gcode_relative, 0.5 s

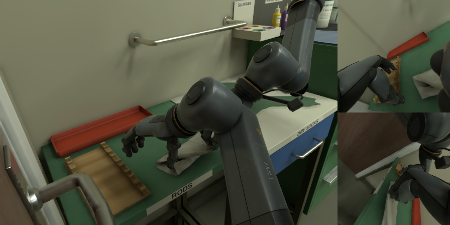R 399 92 80, 36 -6 -93, 17 99 0, 0, tips 15 43 123, 24 51 125, 6 48 125, -13 48 121. L 475 225 84, 20 6 -98, -94 -25 -21, 75, tips 16 -1 123, 28 -93 125, 6 -93 125, -17 -93 121. Camera 125 480 425, 66 -58 -48, -69 -72 -7

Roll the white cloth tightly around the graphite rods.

T1 G91 G1 X34.4 Y1.0 Z45.9 A0.8 B5.2 C0.1 S0.0
T2 G91 G1 X0.0 Y0.0 Z0.0 A0.0 B0.0 C0.0 S75.9
